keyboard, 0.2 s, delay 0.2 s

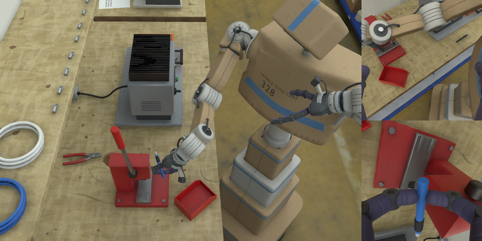R -66 1136 655, -47 88 8, -86 -43 -29, 6, tips 0 -11 130, 0 11 130. L 330 804 701, -67 61 42, 55 3 83, 126, tips 0 75 146, 0 -74 147. Camera 1335, 0 78 63, 100 -1 0

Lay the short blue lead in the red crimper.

R> f20 x6 L> f20
